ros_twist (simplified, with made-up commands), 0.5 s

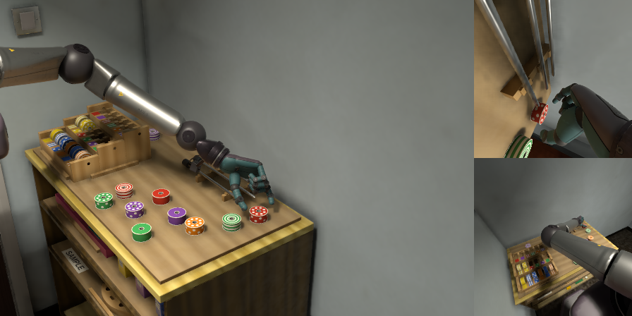R 635 -331 51, -18 -80 -57, 98 -17 -7, 41, tips 15 8 124, 15 85 125, 6 44 74, -10 40 66, -21 39 60. Base. Camera -114 -1224 784, 54 70 -46, 79 -61 0

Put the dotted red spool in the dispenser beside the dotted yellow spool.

twist: {linear: {x: -0.001, y: 0.001, z: -0.035}, angular: {x: 0.00, y: 0.00, z: 0.00}}
gripper: {position: 0.029}
thumb: {thumb_x: 0.000, thumb_y: 0.007, thumb_z: 0.000}
index: {index_x: 0.000, index_y: -0.013, index_z: 0.000}
middle: {middle_x: 0.000, middle_y: 0.000, middle_z: 0.000}
ring: {ring_x: 0.000, ring_y: 0.000, ring_z: 0.000}
little: {little_x: 0.000, little_y: 0.000, little_z: 0.000}
cmd_vel: {linear: {x: 0.000, y: 0.000}, angular: {z: 0.000}}
